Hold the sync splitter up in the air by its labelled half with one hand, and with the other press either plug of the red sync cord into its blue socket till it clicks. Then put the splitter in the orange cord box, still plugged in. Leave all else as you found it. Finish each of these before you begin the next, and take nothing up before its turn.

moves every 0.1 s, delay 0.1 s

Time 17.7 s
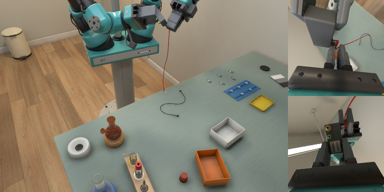C541 R513562433592472473539572558031 L524571424448569450538571559009

L502500498
L506501497
L509500495
L512499495
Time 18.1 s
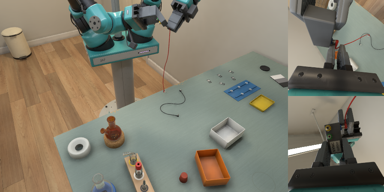C541 R514562433592471473539572558031 L525572424447569451538571559009

L513499502500498501500
L509502511501497502500
L498507515502497502500
L487511515503497502500
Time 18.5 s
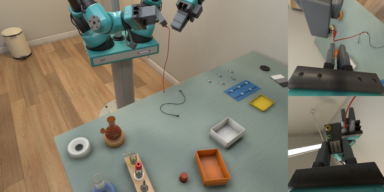C541 R513562433592473473538572559031 L529572426448569450535571561009

L482509510
L484506504
L489501499
L495497497
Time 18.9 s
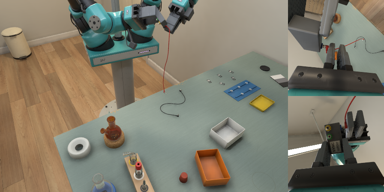C541 R513562433592472473538572559031 L522575429448569450533570563009

L499496495
L499496495
hold
hold
